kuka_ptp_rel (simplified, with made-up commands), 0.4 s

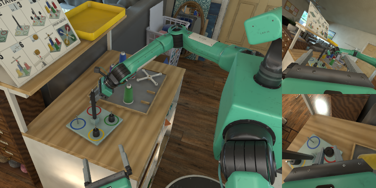R joints 86 32 -103 93 -128 43 50, 727 -65 95, 59 34 -73, 50 -87 1, 30. L joints -27 55 18 128 -25 29 -70, 464 305 249, 62 -76 20, -77 -53 36, 110. Torso joints 592. Base. Camera 243 677 865, 23 -73 -64, -93 -35 7

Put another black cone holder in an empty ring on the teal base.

R: PTP_REL {A1 -3.67, A2 -1.11, A3 -1.14, A4 -2.63, A5 -4.33, A6 -2.79, A7 1.89}
R: GRIP(20.5)
